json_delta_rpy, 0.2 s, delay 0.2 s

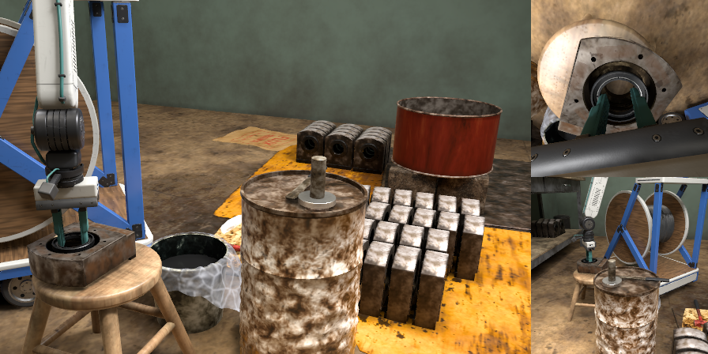R 112 -627 351, 0 0 -100, -98 20 0, 33. Camera 68 -1653 807, 39 86 -32, 91 -41 2

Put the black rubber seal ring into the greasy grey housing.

{"arm": {"position": {"x": 0.2, "y": 0.8, "z": -6.8}, "grip": 0.46}}
